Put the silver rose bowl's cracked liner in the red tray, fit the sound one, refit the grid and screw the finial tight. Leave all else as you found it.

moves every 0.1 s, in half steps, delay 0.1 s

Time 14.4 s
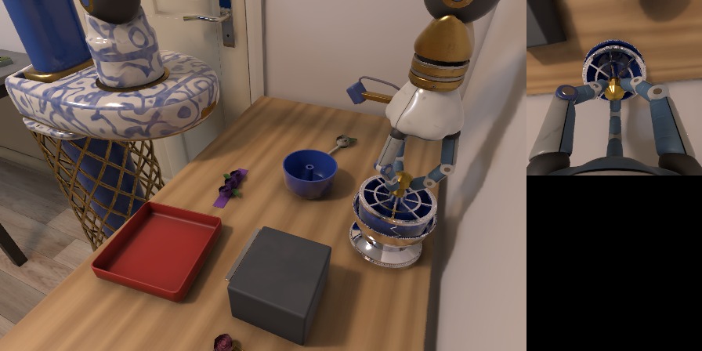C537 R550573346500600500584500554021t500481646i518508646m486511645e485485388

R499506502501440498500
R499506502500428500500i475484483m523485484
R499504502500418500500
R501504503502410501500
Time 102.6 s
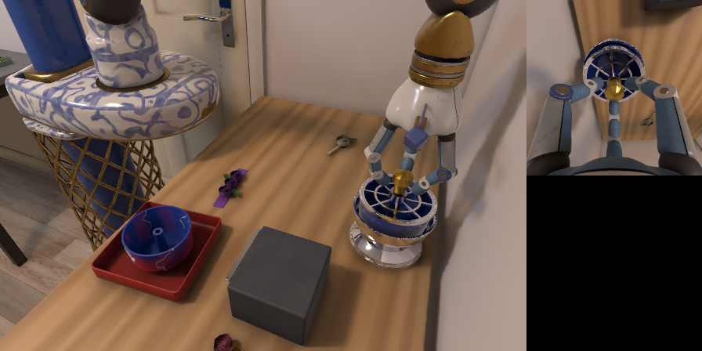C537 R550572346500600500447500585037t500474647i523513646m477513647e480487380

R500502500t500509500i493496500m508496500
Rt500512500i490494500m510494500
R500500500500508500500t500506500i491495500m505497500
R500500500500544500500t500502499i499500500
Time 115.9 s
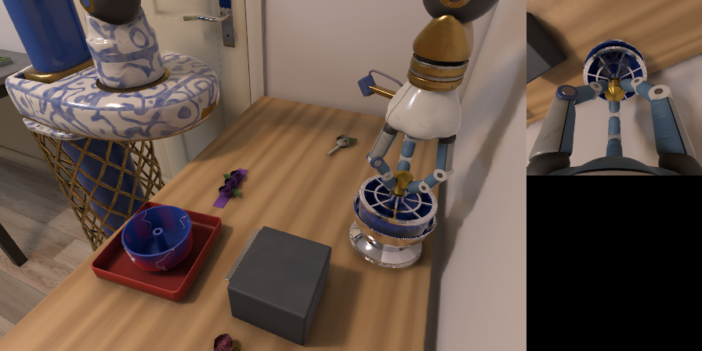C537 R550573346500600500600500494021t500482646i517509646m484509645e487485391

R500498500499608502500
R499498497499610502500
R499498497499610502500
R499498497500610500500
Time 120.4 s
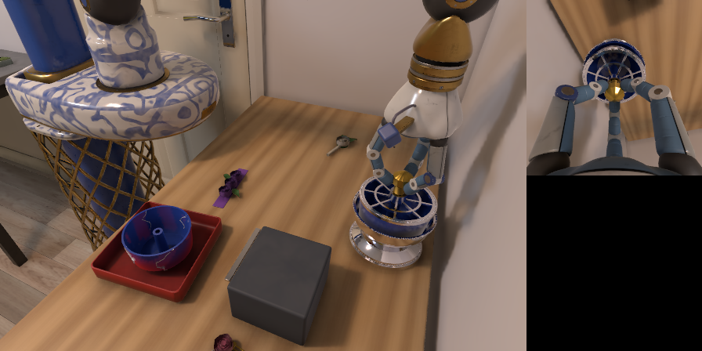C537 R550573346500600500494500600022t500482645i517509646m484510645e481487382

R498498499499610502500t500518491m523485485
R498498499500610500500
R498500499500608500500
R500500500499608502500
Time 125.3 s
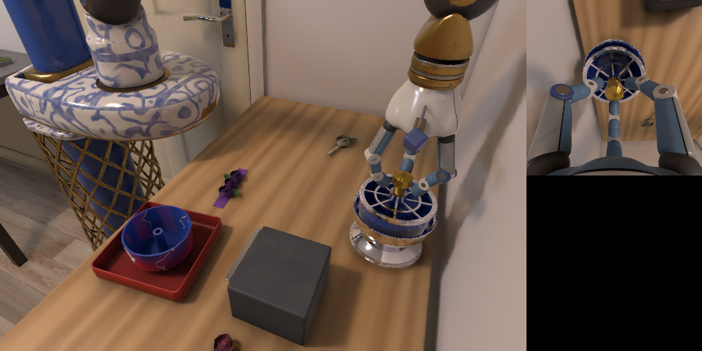C537 R550573346500600500447500585036t500474647i523513647m477513647e480487381

R499502502t500509500i493496500m508496500
Rt500508500i494496500m506497500
R500500500500508500500t500507498i492495497m508495497
R500500500500544500500t500513493i484491491m516490491
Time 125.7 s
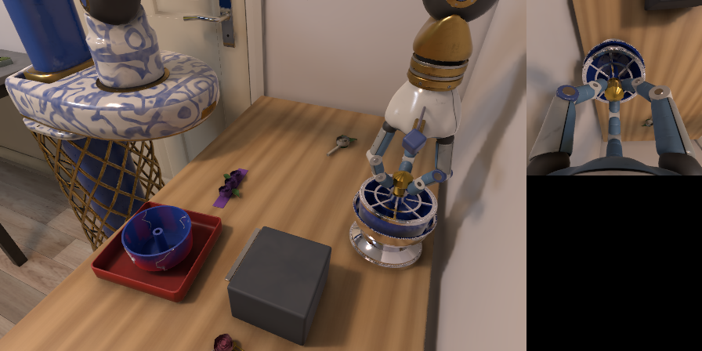C537 R550573346500600500449500586025t500480647i518510647m482511647e480487381

R500502500500584500500t500520489i476486484m525485484
R500500500499604502500t500520489i475486484m524485484
R500498500499610502500i476487484
R498498499499610502500
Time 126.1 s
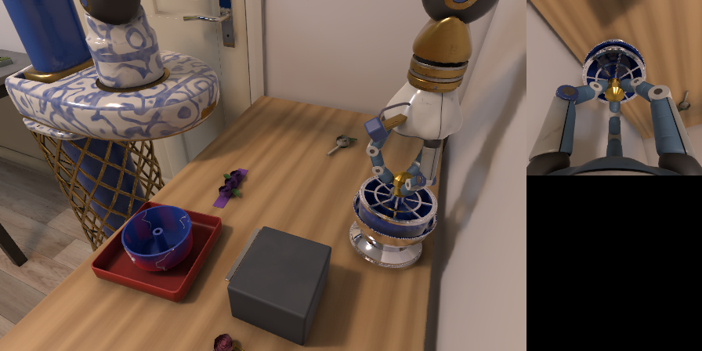C537 R550574346500600500514500599021t500482646i517509646m484510646e482486384

R498498499500608500500
R498498499500608500500
R500498500499610502500
R500498500499610502500
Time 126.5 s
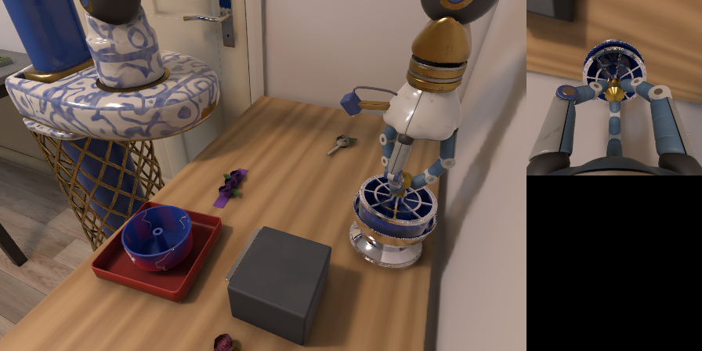C537 R550574346500600500586500551021t500482646i517509646m484510646e484485387

R498498499499610502500
R499498497499608502500
R499498497500608500500
R499498497500608500500i475488485m522484485
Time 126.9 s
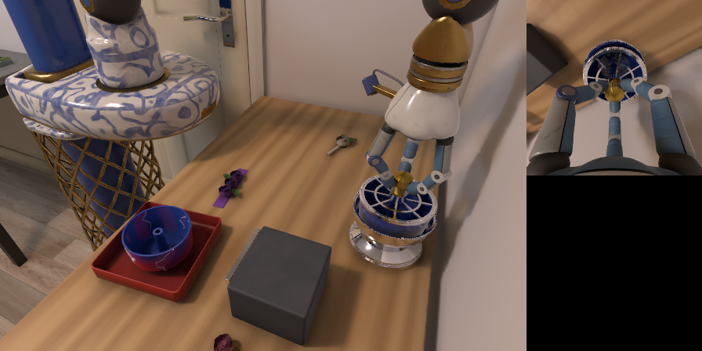C537 R550574346500600500599500485021t500482646i517509646m485510646e487485391

R499498497499610502500
R499498497499610502500
R499498497499610502500
R498498496499608502500
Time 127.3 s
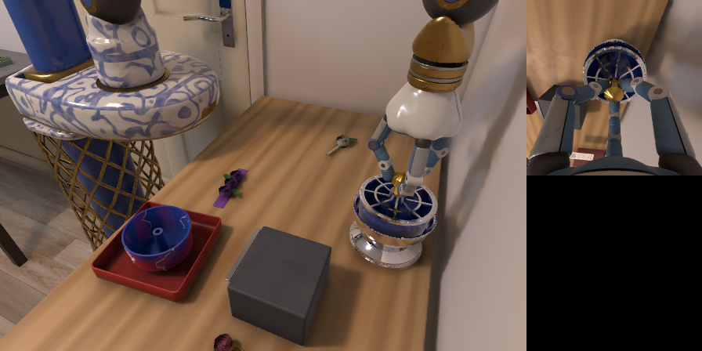C537 R550574347500600500559500419021t500481646i517509646m484510646e490486394

R498498496497610501500i475489485m522484485
R498498496497610501500
R498498496500602500500
R498498496500566500500
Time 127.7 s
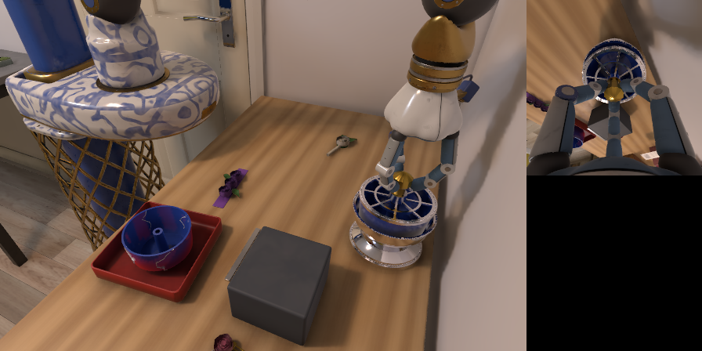C537 R550574347500600500486500401021t500481646i516508645m484509646e492486397

R498498496500526500500
hold
hold
R497496498t500515493i481492490m518489490
R497494498500492500500t500505498i493497497m506496497
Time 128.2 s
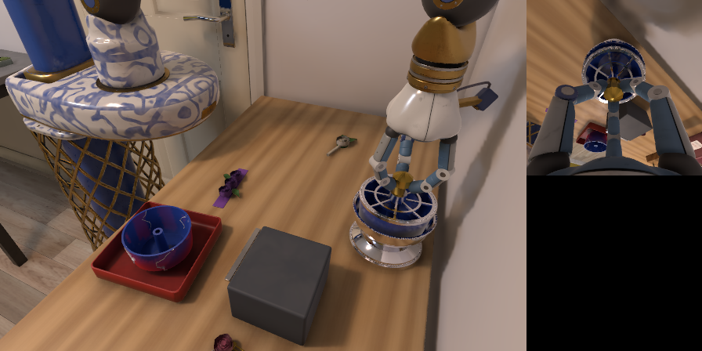C537 R550574346500600500474500403021t500480646i516508645m483508646e492486398

R498494499500454500500t500499500i501500500m499500500
R498496499500414500500t500499500i501501500m499501500
R498496499500394500500t500499500i502501500m499501500
R498498499500390500500t500499499m499502499
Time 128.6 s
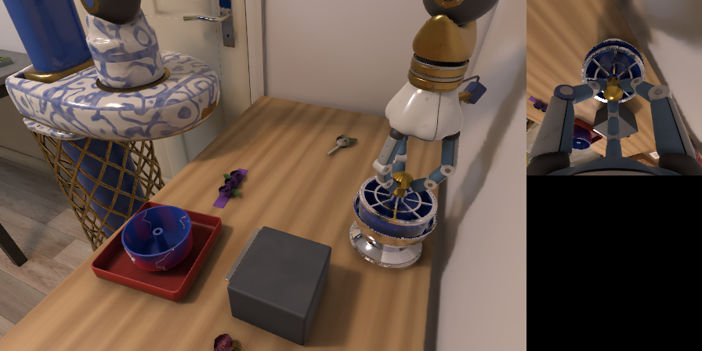C537 R550573346500600500514500401026t500477647i518510646m482509646e491486396

R500500500500390500500t500497499i503501499m497502500
R500500500501390498500i503501499
R500500500501390498500
R499500502500392500500
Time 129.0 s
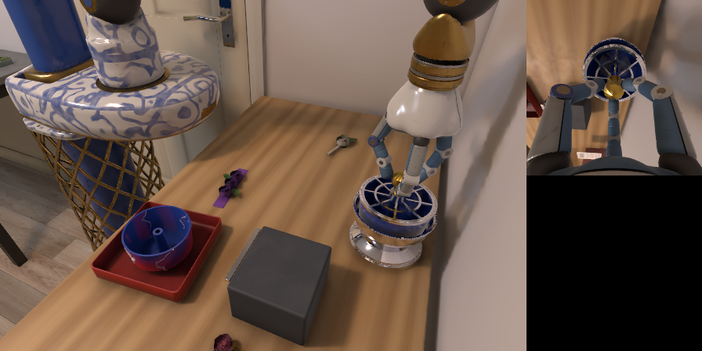C537 R550573346500600500581500441032t500475646i521511645m479511646e488485392

R499500502500392500500i501501501m498502501
R500500500500390500500i501501501
R500500500502390501500i501502501
R502500501502392501500t500499501m499501500
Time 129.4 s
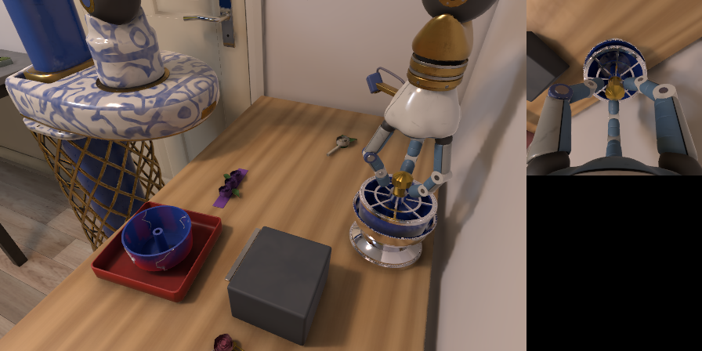C537 R550573346500600500599500516035t500474646i522512646m478512647e485485389

R502498501501392498500
R500498500501390498500
R497500501501390498500
R499500502500392500500
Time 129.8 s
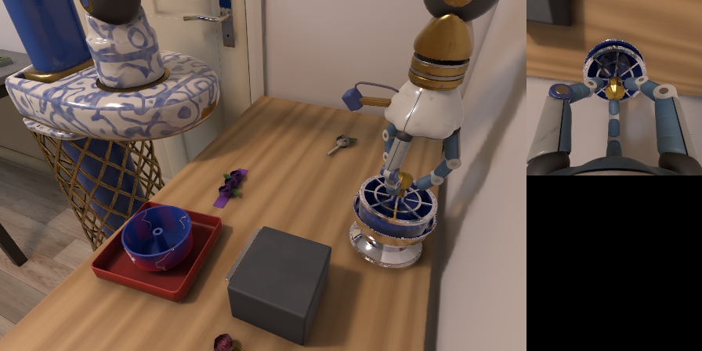C537 R550573346500600500558500581036t500473647i522513646m477513647e483486385

R500500500500392500500
R502500501501390498500
R502500501501390498500
R500498500500398500500
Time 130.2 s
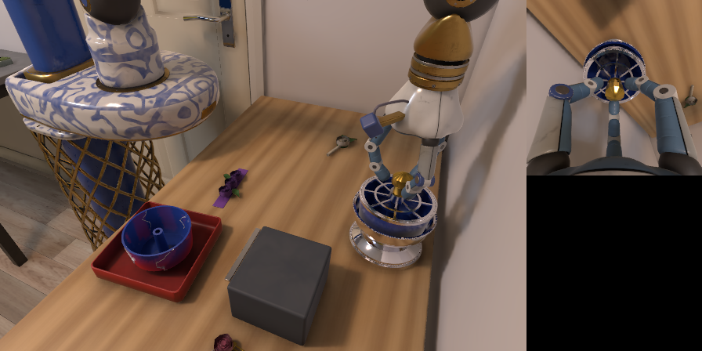C537 R550573346500600500483500599036t500473647i522513646m477513647e481487381

R500498500500436500500
R498500499500476500500
hold
hold
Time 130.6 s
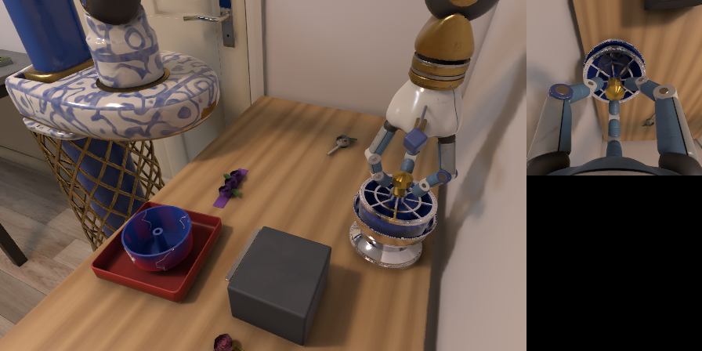C537 R550573346500600500447500585036t500473647i522513646m477513647e480488380

Rt500503500i499499500m502499500
R500502500t500509500i494496500m507496500
Rt500512500i491494500m510494500
R500502500500506500500t500503500i495497500m505498500
R500500500500544500500t500506497i493496497m508496496
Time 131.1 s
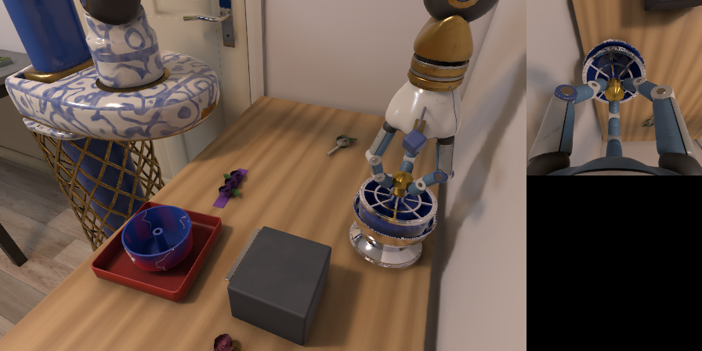C537 R550573346500600500449500586024t500481648i518510647m482510648e480488380

R500504500500584500500t500511494i486492492m515491491
R500504500500606500500t500518491i479489487m521486486
R500502500500610500500t500519490i476488485m523485484
R500502500499612502500t500520489i475488484m524484483
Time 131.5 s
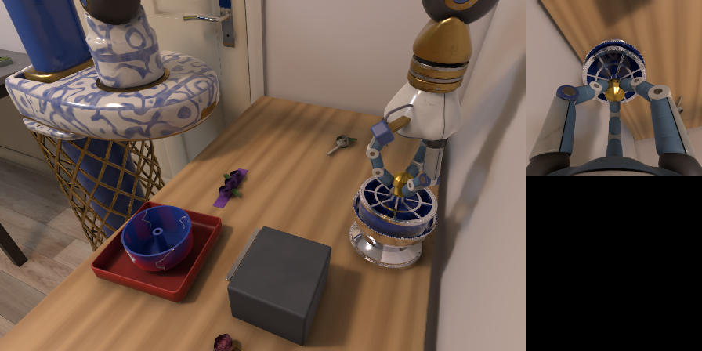C537 R550574346500600500504500600022t500482646i517508646m484510646e482487383

R500502500499610502500m523484484
R500504500499610502500i475489485
R500504500500610500500t500519490
R501504498500610500500
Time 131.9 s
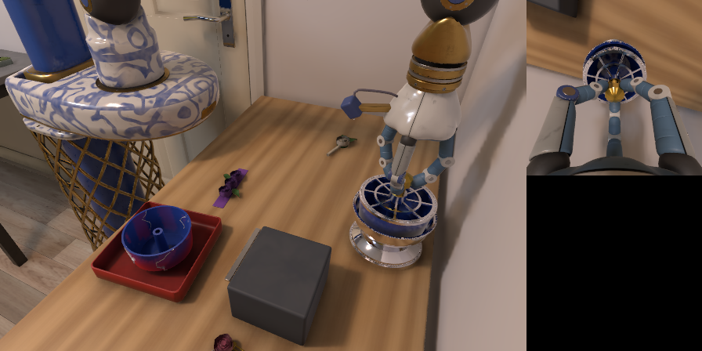C537 R550574346500600500575500566021t500482646i517508645m484510646e484486387

R501504498499610502500
R501504498499610502500
R499504497499610502500
R499504497500610500500
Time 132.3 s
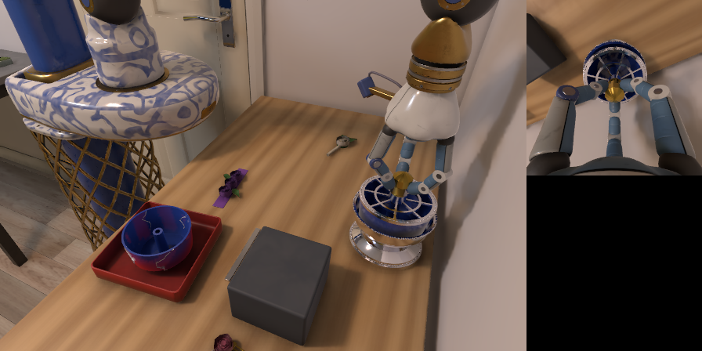C537 R550574346500600500600500493021t500482646i517508645m484510646e487485391

R499504497500604500500i474490485m522483485
R499504497500568500500
hold
hold
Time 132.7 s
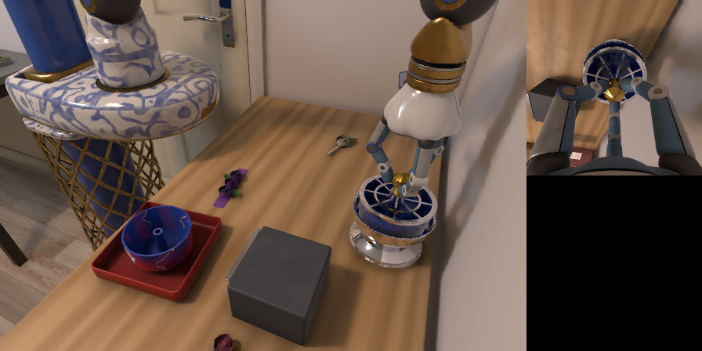C537 R550574347500600500579500439021t500482646i517508645m484510646e488485393

hold
R499504497499528502500
R499504497499558502500
R499504497500572500500i474491485m522482485
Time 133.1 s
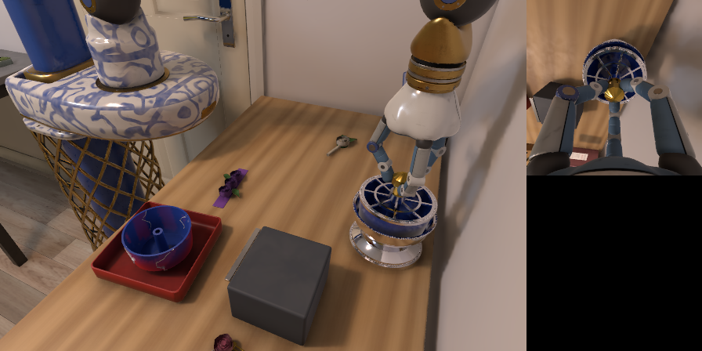C537 R550574347500600500570500428021t500482646i517508645m484510646e489485394

R498504496500566500500
R498504496500542500500
R498504496499518502500
hold
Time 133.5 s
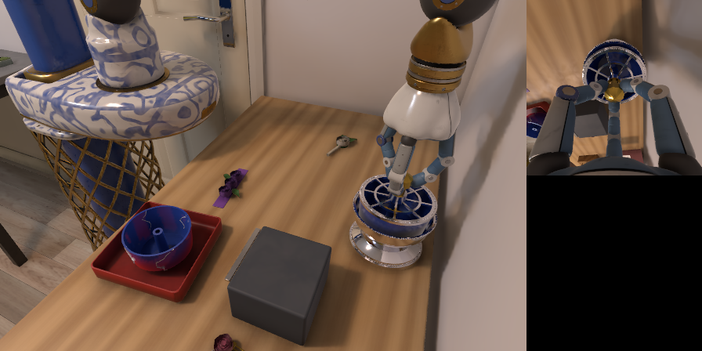C537 R550574347501600500538500407021t500482646i517508645m484509646e490485395

hold
R498504496500528500500
R498504496500556500500
R498504496500570500500i474492485m521482485
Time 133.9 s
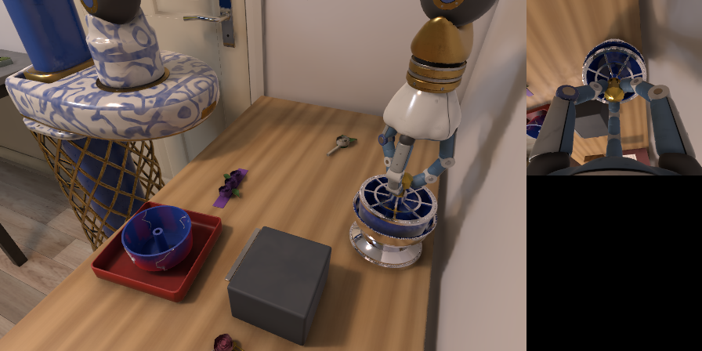C537 R550574347500600500524500403021t500482646i517508645m484509646e491486396

R498504496502568501500
R498504496501544503500
R498504496499518502500
hold
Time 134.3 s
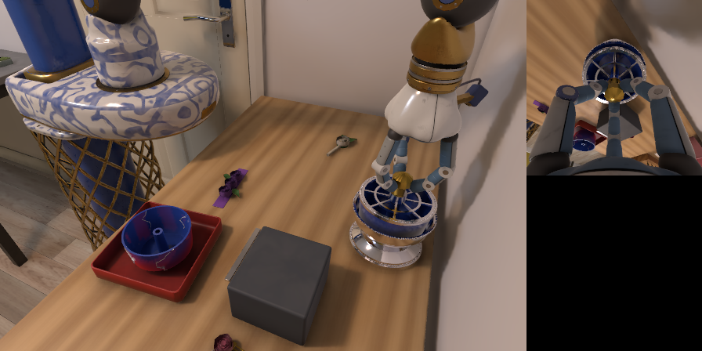C537 R550574347500600500487500401021t500481646i517508645m484509646e492487397

hold
R498498496t500515493i480494490m517487490
R498494496500494500500t500505498i493498497m506495497
R498494496500460500500t500499500i501500500m499500500
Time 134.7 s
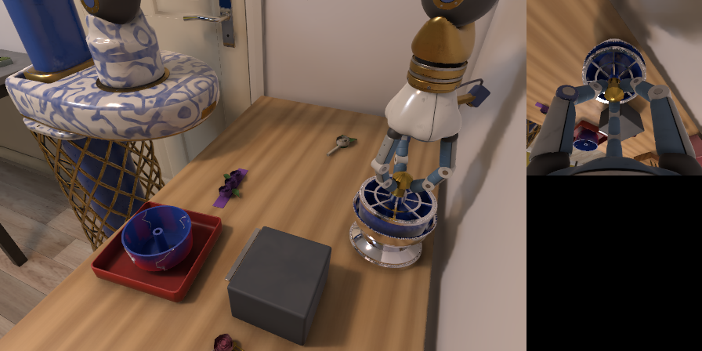C537 R550574347500600500487500401022t500481646i517508645m483510646e492486397

R498494496500424500500i501501500m499501500
R497496498500404500500t500499500i501501500m499502500
R498498499500400500500t500499499i502501500m499502500
R498500499500400500500t500497499i503501500m497502500
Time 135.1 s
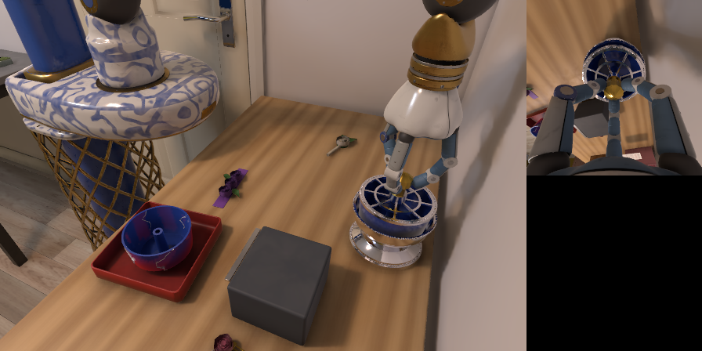C537 R550573346500600500547500412027t500478647i519510646m482511646e490485395

R500500500501402498500i503501499
R500500500503402499500
R500498500502402501500t500499500i501501500m498501500
R501500503500402500500t500499500i501501501
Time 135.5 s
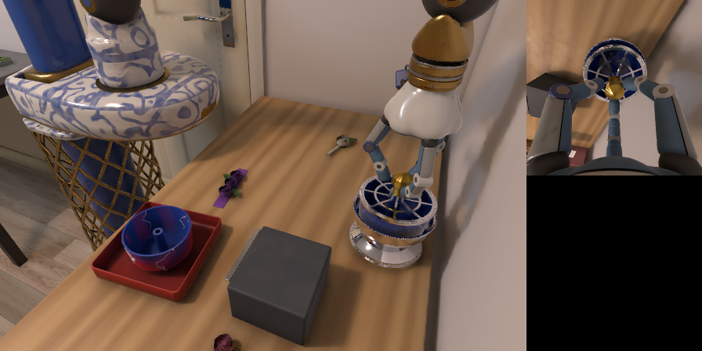C537 R550573346500600500593500464033t500475646i522511645m479512646e487485391

R501500503501402498500i501502501m498501500
R500500500501402498500t500499501e494500491
R500500500500408500500
R500500500500442500500
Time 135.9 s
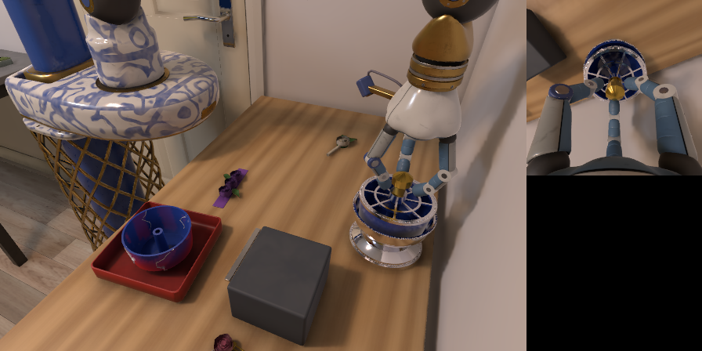C537 R550573346500600500595500532036t500474647i523513646m477513646e486485389

R500498500500478500500
hold
hold
Rt500504500i498499501m502499501
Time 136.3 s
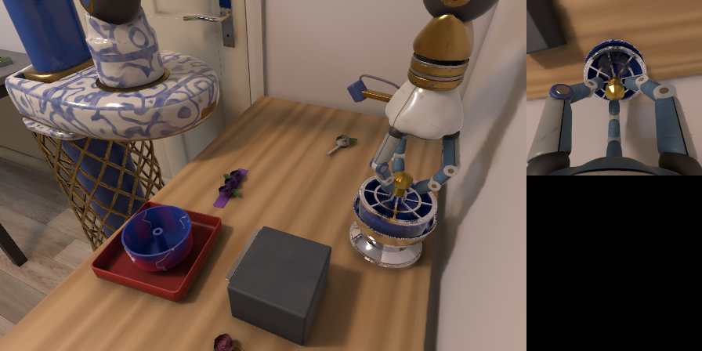C537 R550573346500600500591500541036t500474647i523513646m477513646e485485389

Rt500509500i494496501m506496501
Rt500512499i490494500m510494500
Rt500504498i496498498m504498498
Rt500509496i488494494m511494494
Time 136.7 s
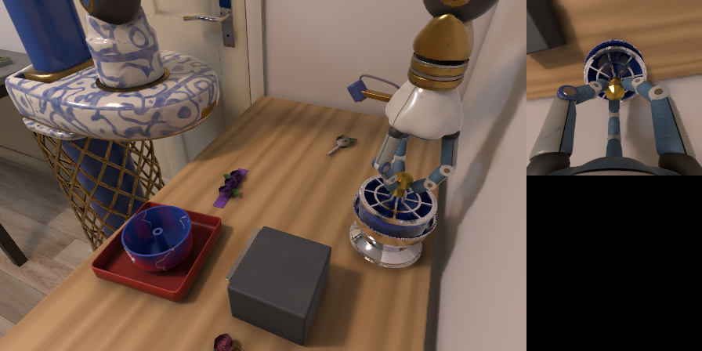C537 R550573346500600500591500541024t500481647i519511648m483510647e485485389

Rt500515492i480489488m518490489
R500500500t500518491i477487486m521488487
R500504500t500515493i481489489m517490491
R500508500500502500500t500514493m516491491
R500508500500516500500t500515493i481488489m517491491
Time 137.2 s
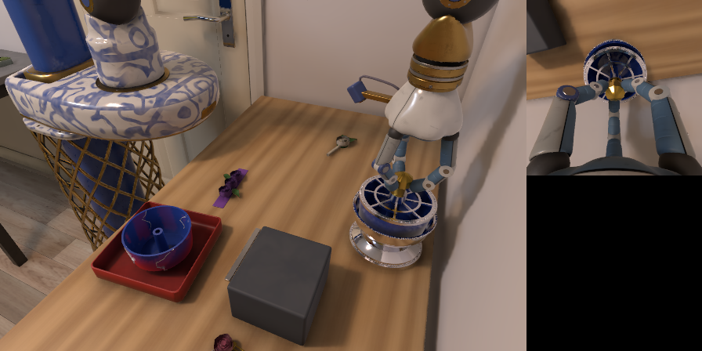C537 R550574346500600500591500541022t500482646i517510646m484509645e486485389

R500508500500530500500t500517491i479487487m519489488
R499508502500538500500t500519490i476486485m521487487
R499506502502536501500i473487483m521485486
R501506503502524501500t500519490m519484487
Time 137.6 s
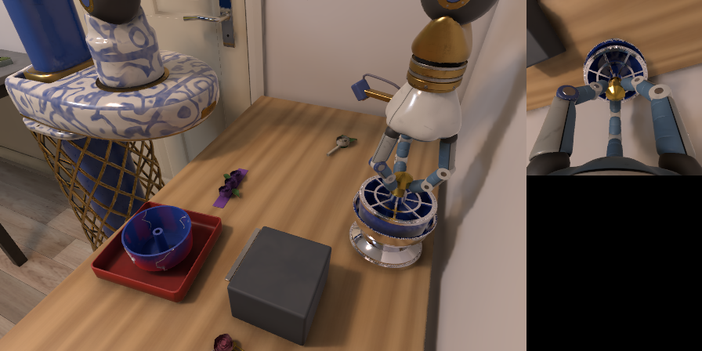C537 R550574346500600500598500519021t500483646i520507646m487512645e486485389

Ri472489484m518483487
hold
Ri471491484m517482487
R501506503500506500500
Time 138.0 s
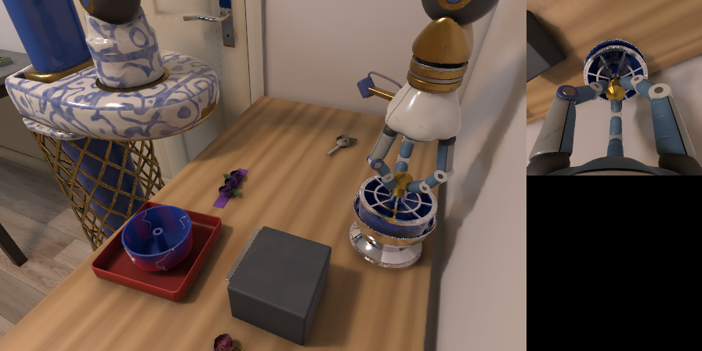C537 R550574346500600500599500515021t500482646i520507646m487512645e486485390

R501506503500526500500
R501506503500548500500i470492484m516480487
R501506503499560502500
R501506503499560502500
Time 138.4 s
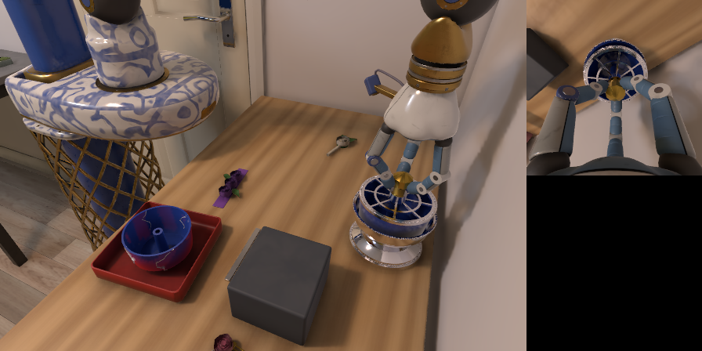C537 R550574346500600500599500488021t500482646i520506646m487512645e487485391

R502506501500540500500t501519490i470494484m515479487
hold
Rt501520489i469496483m514477487
hold
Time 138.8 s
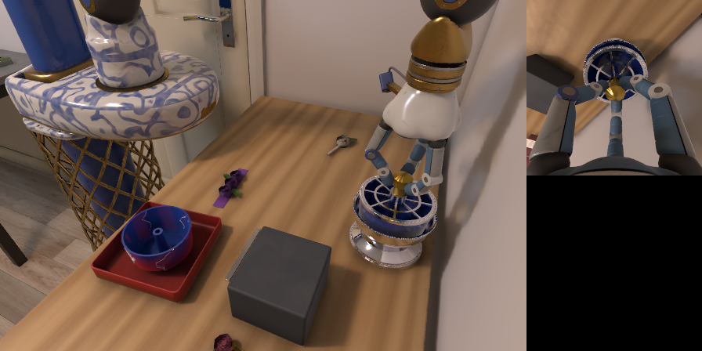C537 R550574346500600500596500472021t500482646i520506645m487512645e488485392

Rt501515493i476494488m513484491
R502502501t500505498i491499498m504494498
R502500501t500499500i501500500m500501500
Rt500499500i501501500m499501500
R500496500t500499500i501502500m498501500
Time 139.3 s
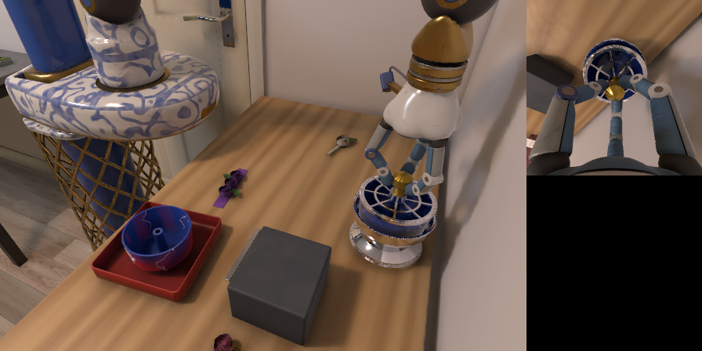C537 R550574346500600500596500471025t500480646i522505646m486514645e488485392

R500472500t500499500i501502500m498500500
R498446503t500494499i504505500m494502500
R483434508t500487499i509509500m488504500
R463434516t500483500i512512500m483506501
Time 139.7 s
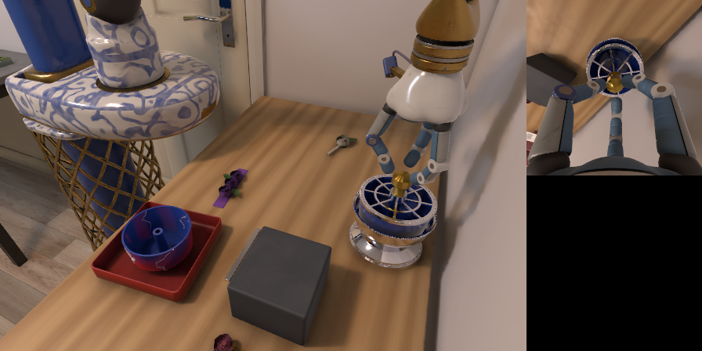C537 R549565347500600500596500471035t500474646i525510646m481515645e485480393

R439440527t500481501i515512501m481507502
R421448536t500482501i516512501m481509501
R407454542t500482500i516511500m482509500
R402462543t500482500i516511500m482510500
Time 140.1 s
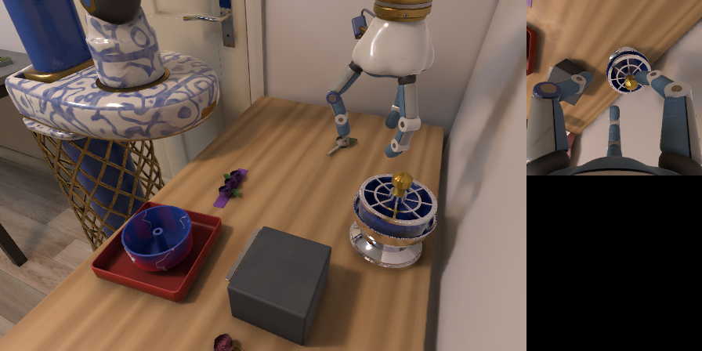C537 R534554354501600499596499471080t500451647i543524647m460524647e473462401

R399468543t500481500i516510500m482510500
R402472543t500481500i517510500m483510500
R406476540t500481500i517510500m483509500
R412478538i514508499m485508499
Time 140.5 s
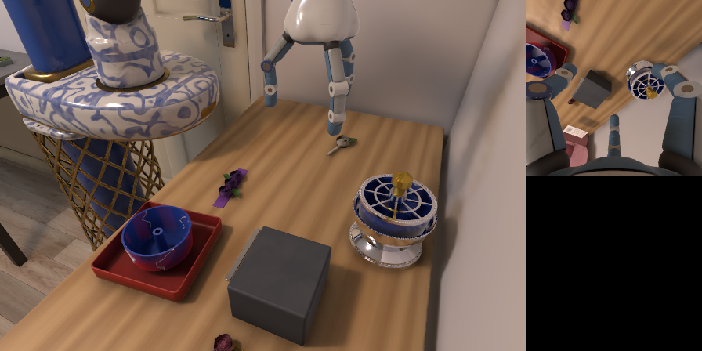C537 R513548362501600499596499471128t500428647i563536647m439536647e457449410

R426482532t500490500
R442486526
R466492516
hold
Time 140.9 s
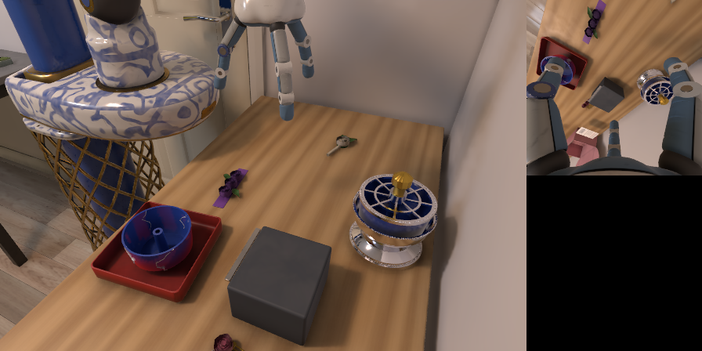C537 R501545368501600499596499471142t500418647i571541646m429541646e447445416

hold
hold
hold
hold
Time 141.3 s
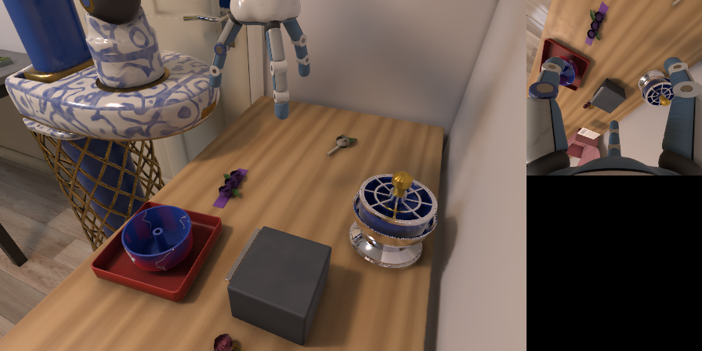C537 R501545368500600500596500471142t500418647i571541646m429541646e447445416

R500500500
hold
hold
hold
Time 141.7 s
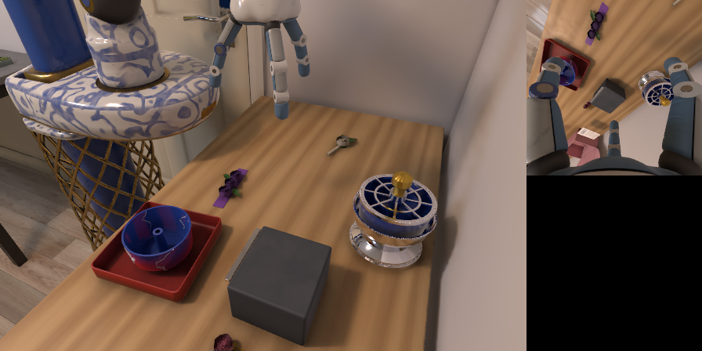C537 R501545368500600500596500471142t500418647i571541646m429541646e447445416

hold
hold
hold
hold
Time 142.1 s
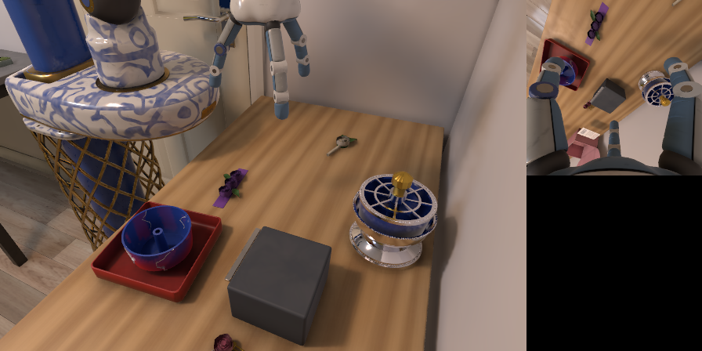C537 R501545368500600500596500471142t500418647i571541646m429541646e447445416

done
